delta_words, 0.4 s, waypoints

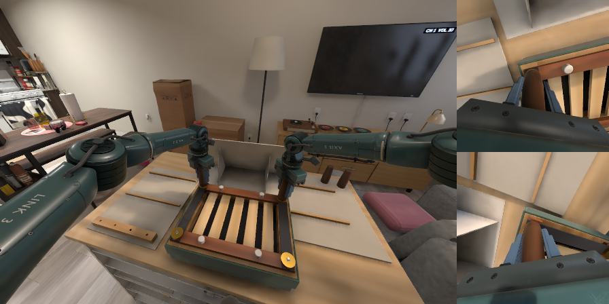R 218 432 429, 0 100 0, 32 0 -95, 35. L -110 435 505, 0 100 1, 76 0 -65, 36. Base. Camera 582, 0 52 86, 100 0 0

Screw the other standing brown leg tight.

R down 1 cw 52 tipright 1 close 5 L right 1 cw 38 close 36 B500500500
